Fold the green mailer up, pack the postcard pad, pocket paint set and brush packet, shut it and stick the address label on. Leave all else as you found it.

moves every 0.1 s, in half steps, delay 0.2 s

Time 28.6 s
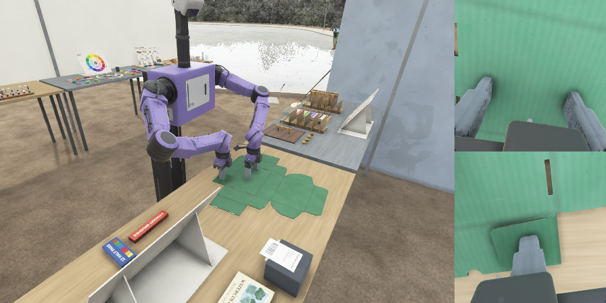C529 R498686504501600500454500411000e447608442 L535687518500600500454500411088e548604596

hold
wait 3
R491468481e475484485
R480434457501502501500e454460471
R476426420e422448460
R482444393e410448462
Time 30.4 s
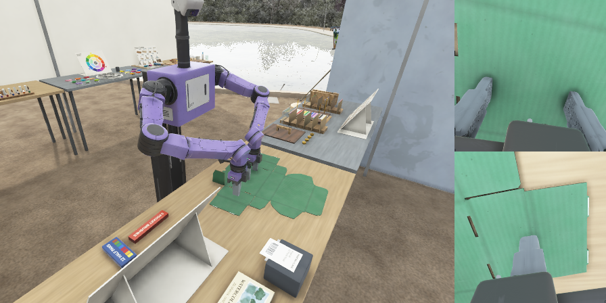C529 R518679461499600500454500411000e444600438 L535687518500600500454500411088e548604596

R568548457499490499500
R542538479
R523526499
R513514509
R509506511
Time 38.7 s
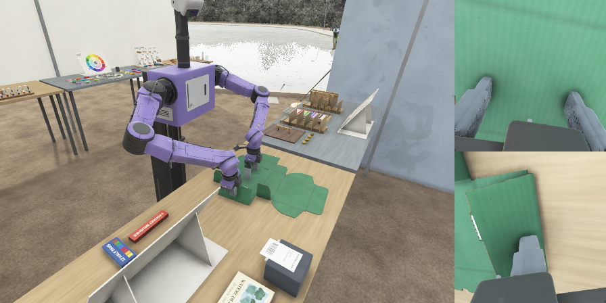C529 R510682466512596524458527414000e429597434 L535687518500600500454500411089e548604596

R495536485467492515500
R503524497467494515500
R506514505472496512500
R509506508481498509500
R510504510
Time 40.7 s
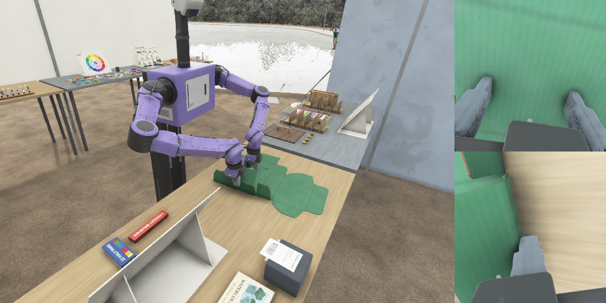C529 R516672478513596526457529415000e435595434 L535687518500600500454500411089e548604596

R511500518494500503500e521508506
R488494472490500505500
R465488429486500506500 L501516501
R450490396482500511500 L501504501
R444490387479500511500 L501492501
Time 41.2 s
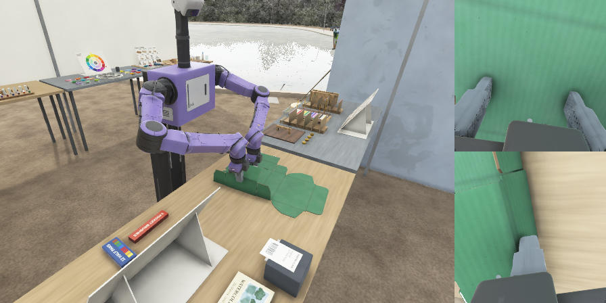C529 R517671479511597520455522413000e437595435 L535687518500600500454500411089e548604596

R453464407479500513500e454472490 L501480501
R468428437478500512500e476468494 L503464506
R488398478479500511500e501462496 L505440527e517470535
R506390514482500511500e528460499 L506424555e523458563
R526410551488500508500e558466505 L505436589e523462593
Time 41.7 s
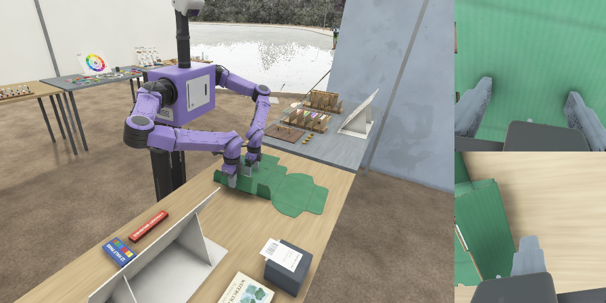C529 R509662463504600506454507411000e430589433 L536682519500600500454500411090e549601598

R544438582492500506500e584476513 L501462619e517472617
R553468604e603484522 L495486637
R555486608e603492527 L491500647
R541494582e574500523 L488504650
Re542498514 L487504652
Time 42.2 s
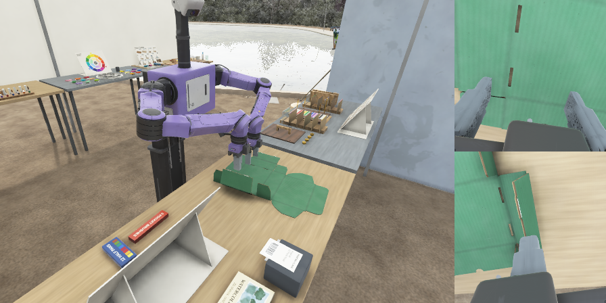C529 R517650477500600500454500411000e445584435 L536674540500600499454499411090e552596620

R508500518 L486506651
L487506643
L490504605
hold
L495502526
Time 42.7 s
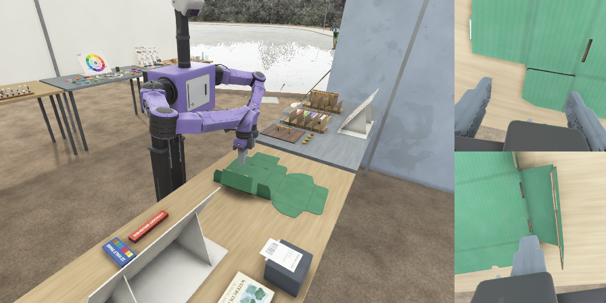C529 R519649483500600500454500411000e450584437 L534675568501600499454499411090e545592647

hold
hold
hold
hold
hold
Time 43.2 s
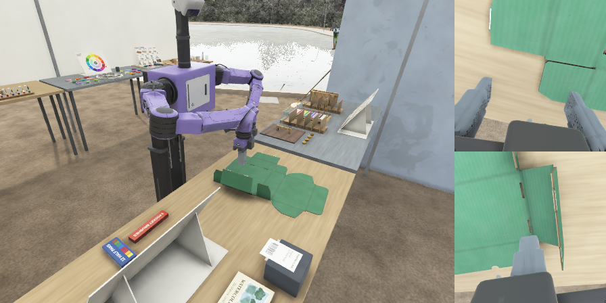C529 R519649483500600500454500411000e450584437 L533675571500600500454500411090e543592650

L501500501
R500500500 L500500503
hold
hold
hold
hold
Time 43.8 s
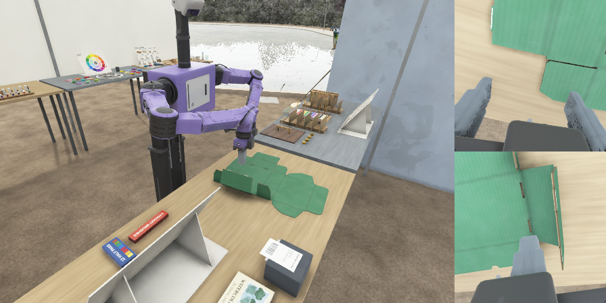C529 R519649483500600500454500411000e450584437 L533675572500600500454500411090e543592650

R515514536500500500540 L499514499500496500460
R532528574500500500540e566514532 L499528499500494500460
R545546602500500500540e589528548 L499540499500492500460
R548558604500500500540e591532555 L500544500499492501460
R537576584500500500540e570542548 L500544500500492500468
R522592556499500499540e544554538 L499542499500492500500
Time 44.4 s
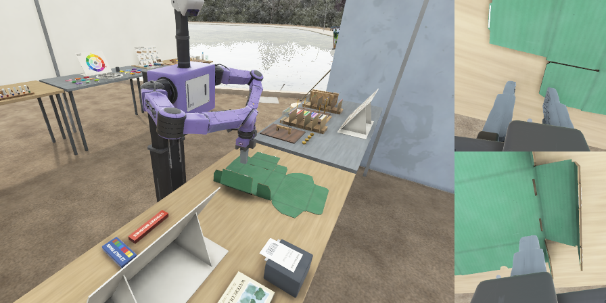C529 R524654494500600500454500411000e461587443 L533679572500600500456500410017e544594649

R511604529500500497540 L498540496
R505612513501500499540 L497536497
R502616504501500499515e504560520 L499526499
R500612500e501560520
R497588500e498548514 L500508500
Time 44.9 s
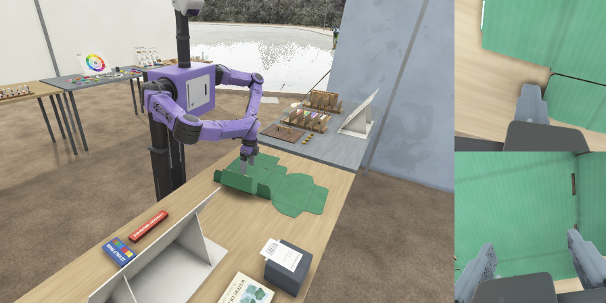C529 R528672503499600500454499411090e468597450 L533687571500600500460500408000e544597646

R499560499e499530510
R499538499e499520507
R501526499e499514504
R500524500e499514504
R501524499
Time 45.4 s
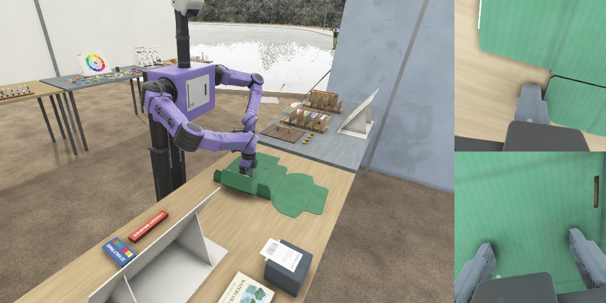C529 R528687503500600500454500411090e468604452 L533688571500600500460500408000e544597646

hold
hold
hold
L497506494
L494506489
L492504485
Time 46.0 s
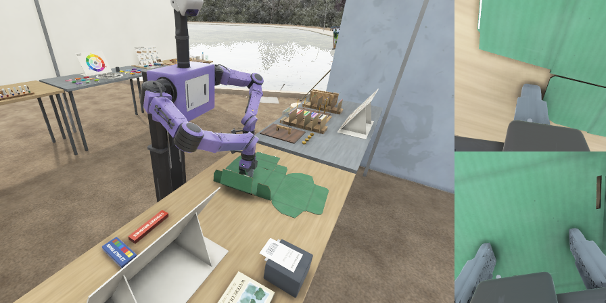C529 R528687503500600500454500411090e468604452 L533688571501600500460500408000e544597646

L492504485
L497500486497500506500
L500496492498500511500
L500488492499500524500
L498480490501502537500e500494503
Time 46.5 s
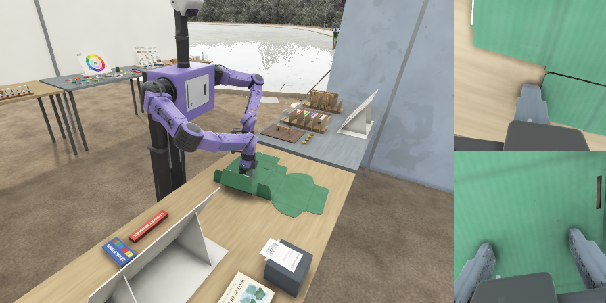C529 R528687503500600500454500411090e468604452 L532688570500600500460500408000e545597645

L498474487500506544500
L497472483493508546500
L496472480486512544500
L495470476477514542500
L492468468469512534500
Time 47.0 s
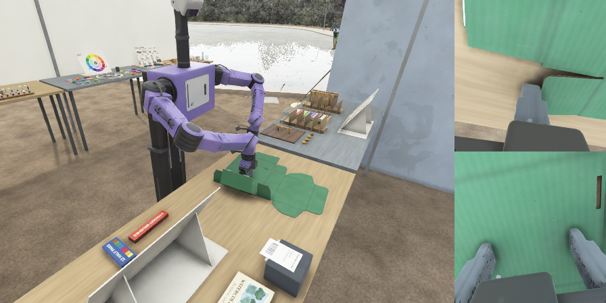C529 R528687503500600500454500411090e468604452 L531684569475597501458490410000e545596645

L486468457461508524500
L478468441459500509500
L470474426463492493500e489506517
R500524497 L466484422475488477500e499510501
R501524499 L465494426486484465500
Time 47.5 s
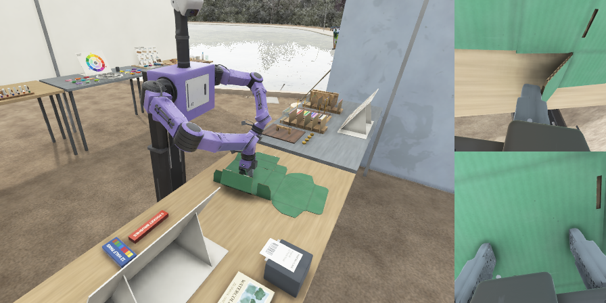C529 R528687503500600500454500411091e468604452 L528678562459589483456464418000e543596648

L466506430500486459500
L472516436511488459500
L478526444523492464500
L483534454530496468500e531520370
L487544464534498472500e522522365
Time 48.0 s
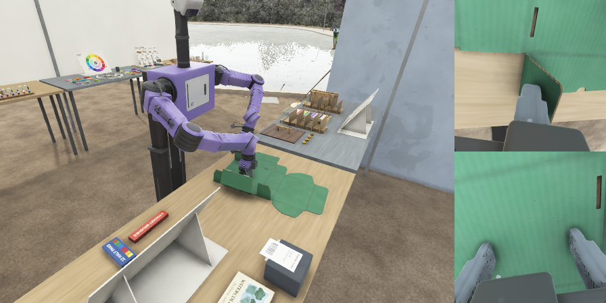C529 R528687503500600500454500411091e468604452 L521678549482596477455472415000e548599637

L489550471536500476500e511524371
L495540479526500483500
hold
hold
hold
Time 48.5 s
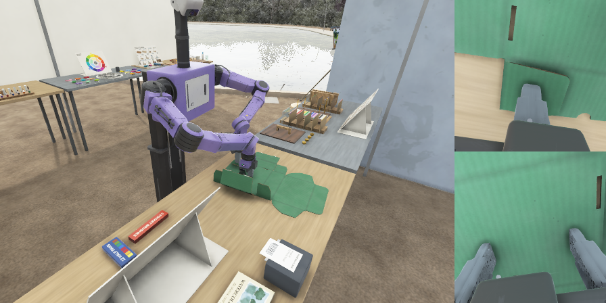C529 R528687503500600500454500411090e468604452 L518685543499600498454498411000e551602616

hold
hold
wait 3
L513468518
L527434541
L552426567500498500500e503448596
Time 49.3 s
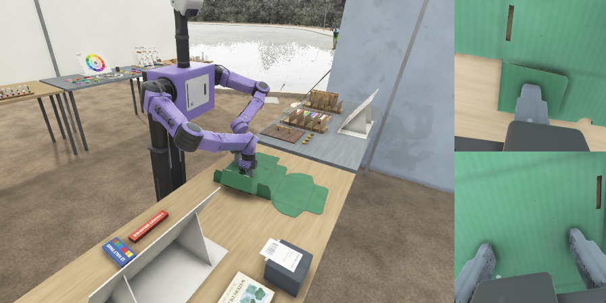C529 R528687503500600500454500411090e468604452 L518685543500600500454500411000e551602615

L578444578e493456611
L608476557e488474592
L631496526e491482557
L647510500e495494523
L655516486
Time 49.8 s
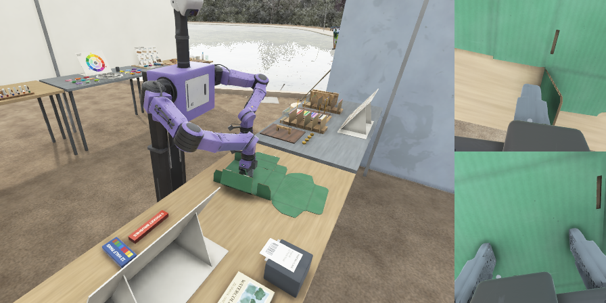C529 R528687503500600500454500411090e468604452 L533675555500600499454500411000e550594632

L656518482
L655520480500502500500e506506470
L648526476500504500500e506514462
L641534472500506500500e505524447
L629544467499510499500e503530438
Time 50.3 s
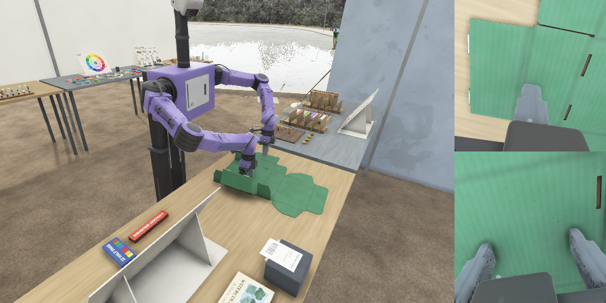C529 R528687503500600500454500411090e468604452 L562678552500600500454500411000e551594629

L613550463499512499500e500534429
L578548469
L543540477
L514526483
L501514484
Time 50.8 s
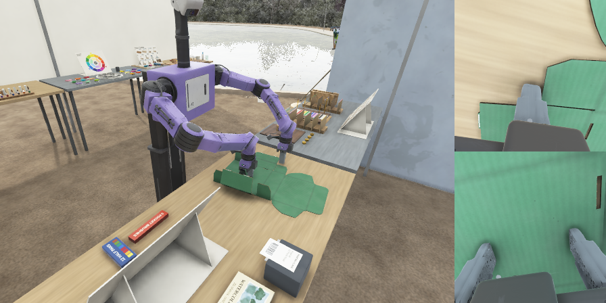C529 R528687503500600500454500411090e468604452 L582686546499600500449499414000e551600617

L498506485
L498504487
L501500490497500497500
L501496490491500495500
L501488490481500488500
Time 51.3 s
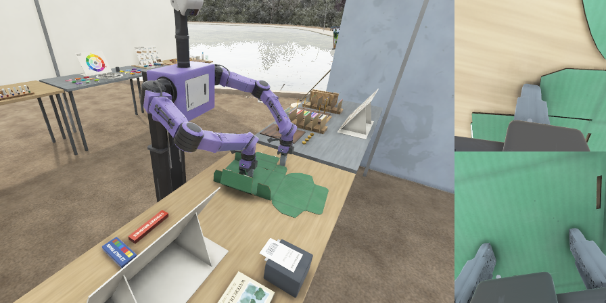C529 R528687503500600500454500411090e468604452 L581688544501600500449500414000e551600615

R500524497 L500480489471500481500
L497474486464496477500
L495472485457492479500e489498580
L491474481456488486500e484504576
L488474478453486495500e481508570
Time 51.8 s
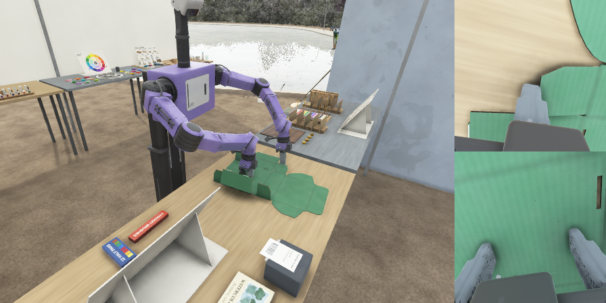C529 R528687503500600500454500411090e468604452 L581684543514597482450491414000e551598626

L485472469455488507500e483506553
L479470461460492517500e487506537
L470470444471502528500
L462476429486508536500
L463484422504514537500
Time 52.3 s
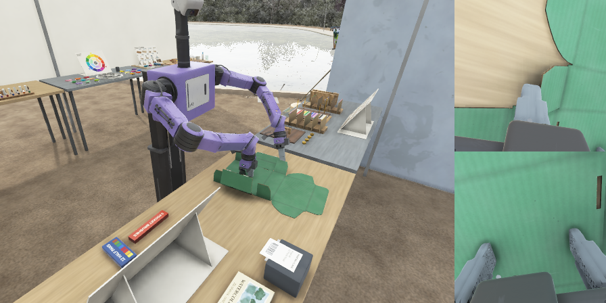C529 R528687503500600500453500412090e468604452 L578678538513589457457466416000e548599636

R499524499 L466496425521516533500
L466508430535514524500
L471518437542510514500e510498369
L475528447545506501500e501498370
L480536457546504491500e491500377
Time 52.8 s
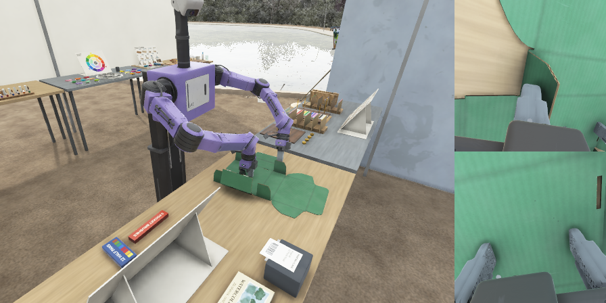C529 R528687503500600500453500412090e468604452 L571677524491595469457468416000e552599617

L486546465545502484500
L491550472539500482500
L495542482528500485500
hold
hold
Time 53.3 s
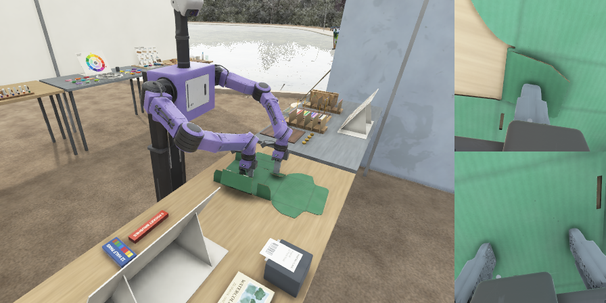C529 R528687503500600500453500412090e468604452 L567685517498600497454496411000e549600595

hold
hold
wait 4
L513470512
L525440532500502500500e520466546
L540428562e527458574
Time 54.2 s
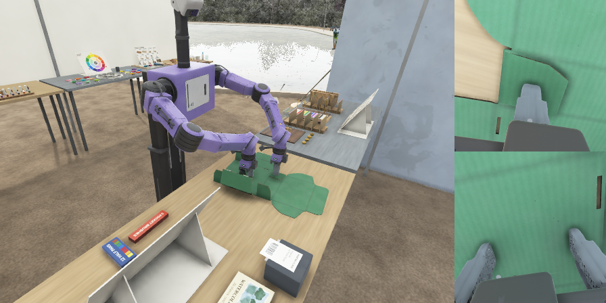C529 R528687503500600500453500412090e468604452 L567685517500600500454500411000e549599593

L546442589e525464594
L538468609e519472608
L524490624e511482620
L509506631e502488627
L501512634e493494625
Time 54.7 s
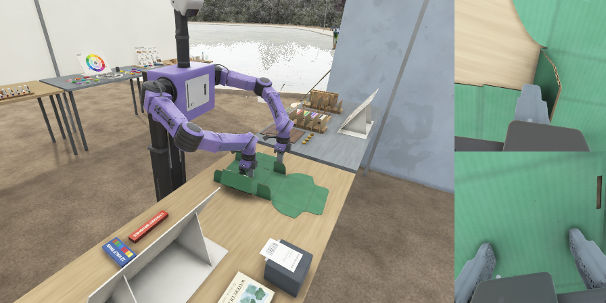C529 R528687503500600500453500412090e468604452 L573675532501600499453500412000e553592611

L495516635
L492520632
L488526628500502503500
L483536618500506503500
L477550604501510501500
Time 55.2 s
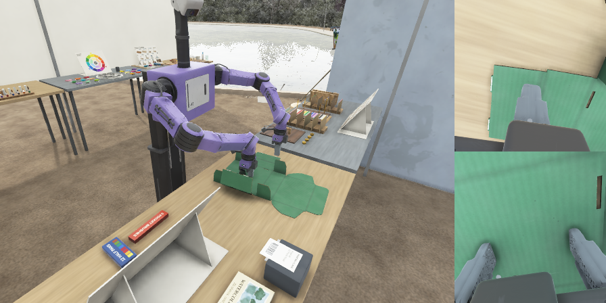C529 R528687503500600500453500411090e468604452 L573677558501600499453500412000e550591635

L473560584501512501500e470514565
L478556553501510501500e480520536
L485544525
L492526500
L492514488
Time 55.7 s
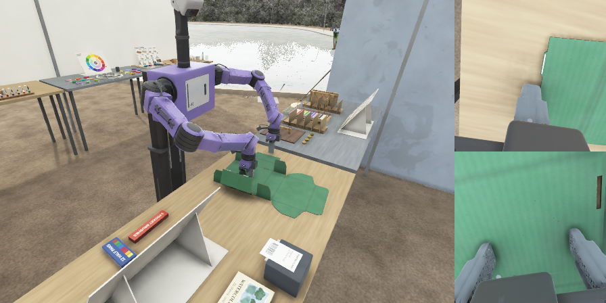C529 R528687503500600500453500411090e468604452 L568686575500600499448499415000e545593646

L494506483
L495504485
L500500489496500499500
L500496492491500495500
L500488492481498488500
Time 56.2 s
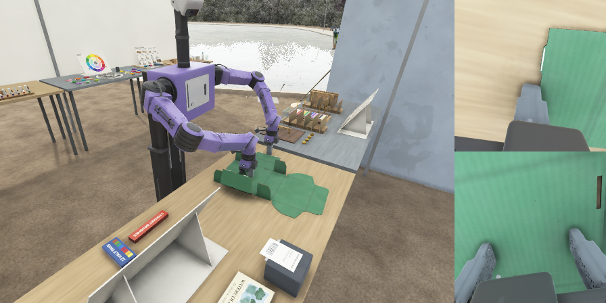C529 R528687503500600500453500411090e468604452 L566688574500600500447500415000e546593645

L500480489472498480500
L498474485462496479500
L495472482458494480500
L492472479454488487500
L488472475453486495500
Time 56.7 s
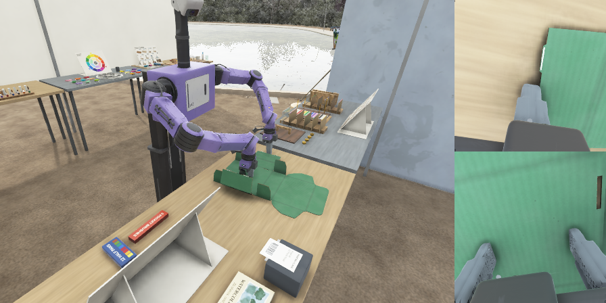C529 R528687503500600500453500412090e468604452 L567685574512598485449493414000e540592655

L483472468455488507500
L479472461460492517500
L474476449470500529500
L467484436482508537500
L465494426500514538500e541512448
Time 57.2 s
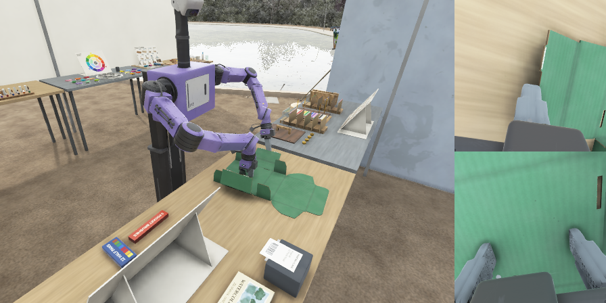C529 R528687503500600500453500412090e468604452 L565679570515590459456469416000e534590663

L465500423514516535500e553516426
L463508422524516530500
L463520422526514525500
L474520440522510515500
hold
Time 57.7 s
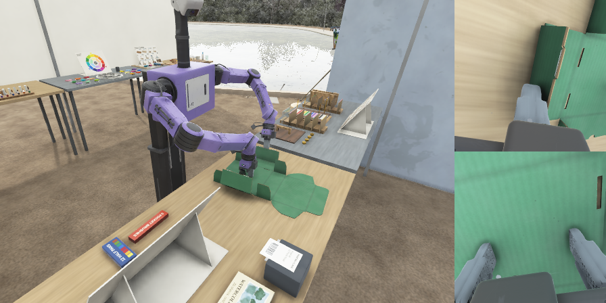C529 R528687503500600500453500412090e468604452 L557678557490592462457462418000e544593649

hold
L501502493
hold
hold
L512512511506502497500
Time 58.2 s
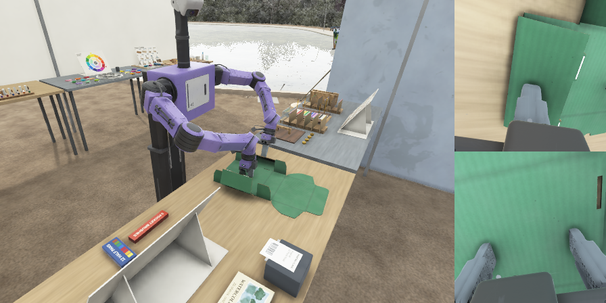C529 R528687503500600500453500412090e468604452 L554680552484594470456466417000e547593643

L522524526512504492500
L530534539521506489500
L530540541526508486500
L524540530532510483500e512506467
L515538516533510482500
